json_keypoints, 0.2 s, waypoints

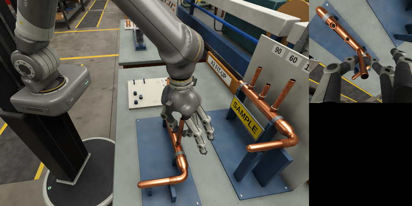R 615 -116 163, 9 -4 -100, 89 -44 10, 9, tips 0 -16 175, 30 94 177, 0 16 177, -30 96 176. Camera 597 -474 587, -14 74 -66, 98 18 -1
{"arm": {"points": [604.2, -111.4, 282.5, 602.2, -109.6, 161.7, 627.6, -122.3, 164.4], "thumb": [0.0, -15.7, 175.0], "index": [30.3, 94.1, 176.6], "middle": [0.0, 16.1, 177.3], "ring": [-30.3, 96.0, 176.1]}}

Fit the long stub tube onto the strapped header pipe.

{"arm": {"points": [600.1, -107.4, 274.2, 604.0, -109.6, 153.9, 621.8, -118.5, 156.3], "thumb": [0.0, 10.9, 160.0], "index": [30.3, 94.0, 176.6], "middle": [0.0, -25.5, 151.8], "ring": [-30.3, 95.9, 176.2]}}
